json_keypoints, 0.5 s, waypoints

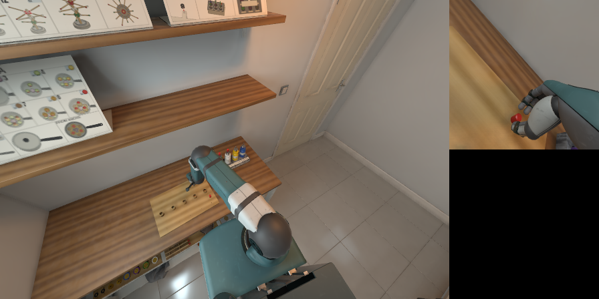R 603 199 42, 0 0 -100, 95 32 0, 26, tips 15 26 124, 21 67 125, 4 67 125. Base. Camera 13 148 1059, 61 -21 -76, -33 -94 0
{"arm": {"points": [602.6, 199.5, 162.5, 580.6, 191.9, 42.5, 624.5, 206.8, 42.5], "thumb": [14.8, 25.9, 124.3], "index": [21.4, 67.2, 125.3], "middle": [3.9, 67.3, 124.9]}, "base": [0.0, 0.0, 0.000]}

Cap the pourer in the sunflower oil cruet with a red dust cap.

{"arm": {"points": [602.6, 199.4, 150.8, 582.0, 192.2, 30.8, 624.1, 206.4, 30.9], "thumb": [14.9, 28.3, 124.3], "index": [21.4, 64.7, 125.3], "middle": [3.8, 65.2, 124.9]}, "base": [0.2, 0.0, 0.000]}
